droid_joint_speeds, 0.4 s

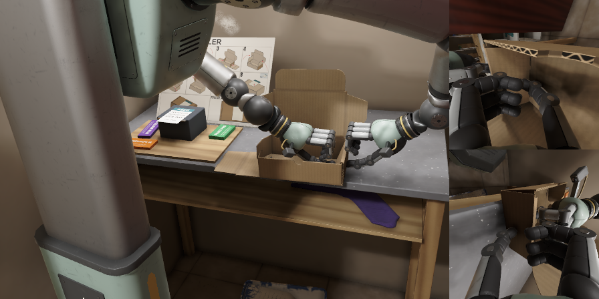R joints 58 58 -96 70 -45 49 3, 471 -286 54, -7 81 -58, -19 56 81, 16, tips 0 -23 152, 23 11 109, 0 11 108, -23 11 108. L joints 66 2 -124 77 3 -11 69, 463 -240 28, 20 -77 -61, -2 62 -78, 0, tips 0 0 145, 23 -11 108, 0 -11 108, -23 -11 108. Torso joints 838. Base. Camera -510 -555 594, 75 49 -45, 51 -86 -9

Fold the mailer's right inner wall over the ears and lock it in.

[0.00, -0.01, 0.00, -0.02, 0.00, 0.01, -0.01, 0.97, 0.000, 0.019, -0.001, 0.000, 0.000, 0.000, 0.000, 0.000, 0.000, 0.000, 0.000, 0.000, -0.05, -0.04, 0.01, -0.08, 0.04, 0.03, -0.03, 1.00, 0.000, 0.000, 0.000, 0.000, 0.000, 0.000, 0.000, 0.000, 0.000, 0.000, 0.000, 0.000, 0.001, 0.000, 0.000, 0.000]
